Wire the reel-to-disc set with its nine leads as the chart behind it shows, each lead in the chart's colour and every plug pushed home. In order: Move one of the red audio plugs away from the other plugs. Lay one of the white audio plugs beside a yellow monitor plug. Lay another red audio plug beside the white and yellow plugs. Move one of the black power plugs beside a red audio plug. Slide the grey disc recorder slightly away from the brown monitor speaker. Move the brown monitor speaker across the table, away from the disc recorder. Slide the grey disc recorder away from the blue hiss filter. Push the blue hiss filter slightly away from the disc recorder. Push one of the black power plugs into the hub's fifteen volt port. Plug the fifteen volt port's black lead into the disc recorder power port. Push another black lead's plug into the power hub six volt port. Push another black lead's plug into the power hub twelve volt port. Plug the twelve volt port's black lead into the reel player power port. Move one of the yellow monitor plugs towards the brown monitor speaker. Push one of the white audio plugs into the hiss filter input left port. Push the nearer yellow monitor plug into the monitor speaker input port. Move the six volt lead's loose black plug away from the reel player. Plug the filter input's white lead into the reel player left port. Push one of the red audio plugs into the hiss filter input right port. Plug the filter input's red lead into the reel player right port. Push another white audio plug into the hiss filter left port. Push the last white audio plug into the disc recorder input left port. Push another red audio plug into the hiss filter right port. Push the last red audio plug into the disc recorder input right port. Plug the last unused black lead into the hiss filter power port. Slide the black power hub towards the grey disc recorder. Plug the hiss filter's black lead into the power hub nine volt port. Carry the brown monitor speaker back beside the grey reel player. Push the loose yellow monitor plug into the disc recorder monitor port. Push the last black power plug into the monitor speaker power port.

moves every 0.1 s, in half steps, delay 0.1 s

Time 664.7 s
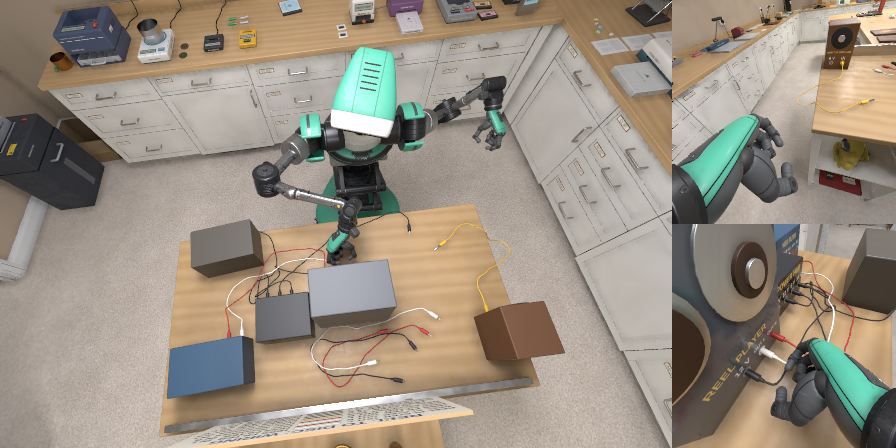C565 R498764333534583456408521468014t517526606i517568608m506543573r490541562l478540556e429725396 L631742441464588468434500575015t517474606i517432608m506457574r490460566l479461560e618771519

R602512528500466515500r500500502l500500502e568486481
R600512528500466515500r500500502e569492483
R594516526499468513500e565500484
R574508520498474510500l501500501e553494492
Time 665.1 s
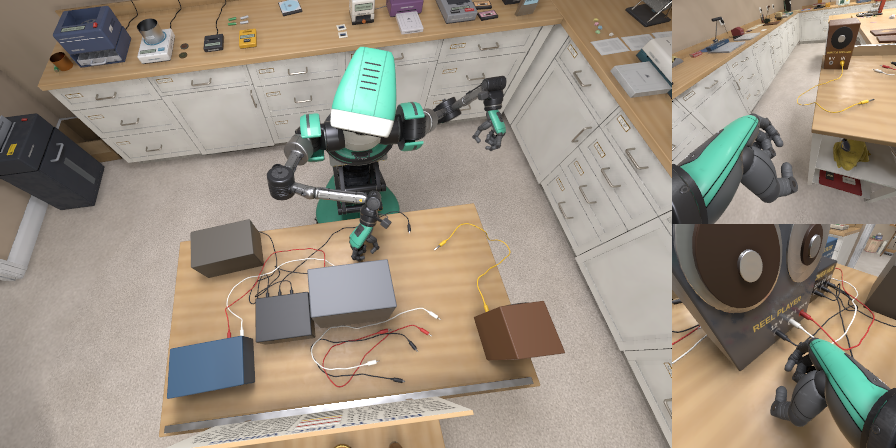C565 R519768339534587464416511447014t517527606i517567608m506544574r490541565l478540558e443723391 L631742441464588468434500575015t517474606i517432608m506457574r490460566l479461560e618771519

R549506513499484507500
R523502507499492503500r500499501
R508500503
hold
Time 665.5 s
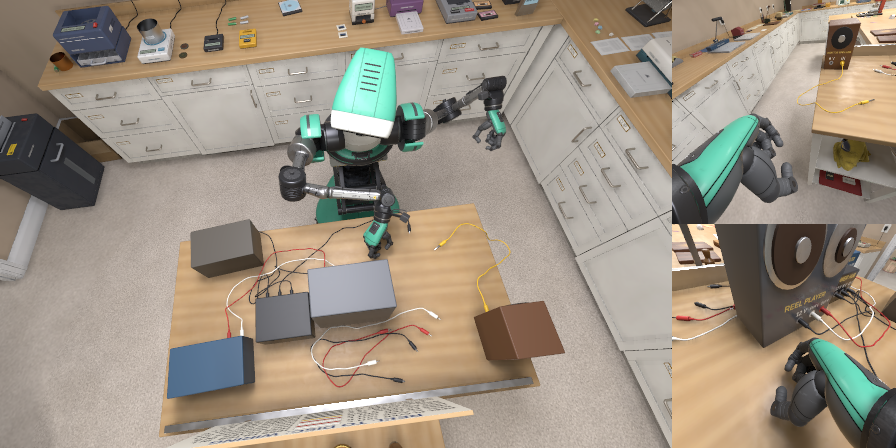C565 R531769343534589468423506436014t517527606i517567608m506544574r490541566l479539559e451722390 L631742441464588468434500575015t517474606i517432608m506457574r490460566l479461560e618771519

hold
hold
B504503500
B512509500
B521516500
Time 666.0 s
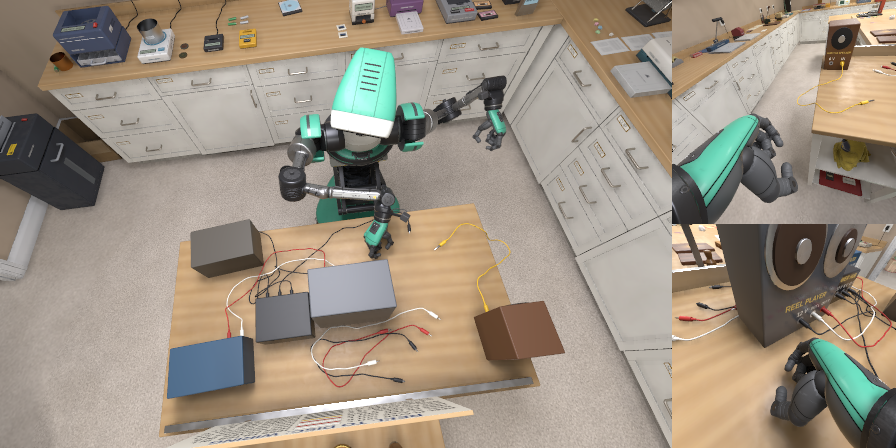C565 R532768342534588468424506436014t517527606i517567608m506544574r490540567l479540559e452722390 L632741441464588468434500575015t517474606i517432608m506457574r490460566l479461560e619771518

B528521500
B534525500
B536527499
B536527499
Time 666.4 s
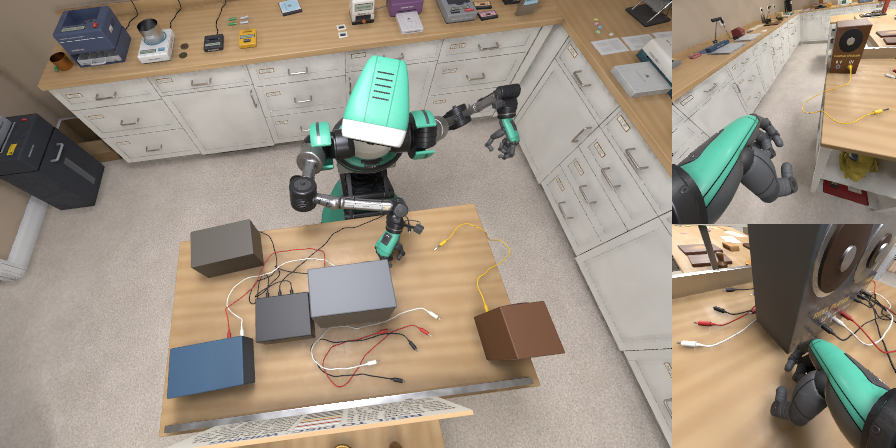C565 R542769330534588468423506436014t517527606i517567608m506544574r490540567l479540559e461722380 L643742429464588468434500575015t517474606i517432608m506457574r490460566l479461560e628771508

B533525500
B529522500
B523517500
B515511500
